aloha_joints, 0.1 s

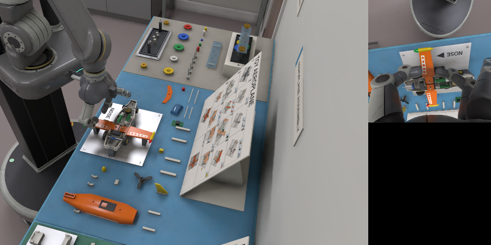R joints -25 0 -21 142 -13 46 -113, 362 21 79, -3 -2 -100, -29 96 -1, 29, tips 0 -28 158, 30 124 158, 0 24 159, -30 123 158. Torso joints 654. Base. Camera 1006 -385 887, -40 53 -75, 75 66 7
[-0.445, 0.006, -0.361, 2.482, -0.232, 0.800, -1.975, 0.19, 0.000, -0.028, 0.158, 0.030, 0.124, 0.158, 0.000, 0.024, 0.159, -0.030, 0.123, 0.158, 0.654, 0.000, 0.000, 0.000]

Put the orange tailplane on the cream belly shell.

[-0.476, -0.004, -0.321, 2.462, -0.239, 0.833, -1.599, 0.17, 0.000, -0.026, 0.157, 0.030, 0.123, 0.158, 0.000, 0.023, 0.159, -0.030, 0.124, 0.158, 0.654, 0.000, 0.000, 0.000]
